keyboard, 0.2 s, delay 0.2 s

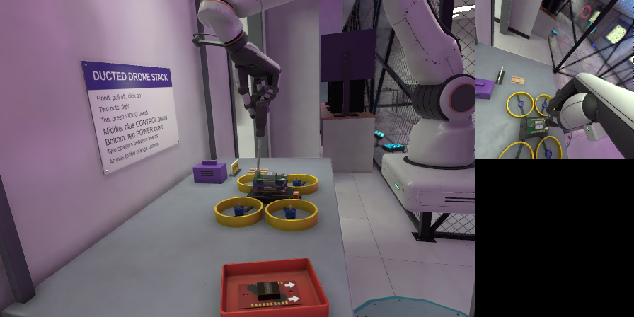R 44 74 837, -2 100 0, 72 1 70, 0, tips 21 63 175, 34 73 178, 8 79 175, -14 57 87, -30 56 78. Base. Camera 1215, -2 25 97, 100 8 0

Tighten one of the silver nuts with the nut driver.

> a1 k1 e6 thumb -2 -11 2 index 1 8 2 middle 0 6 1 ring -1 0 1
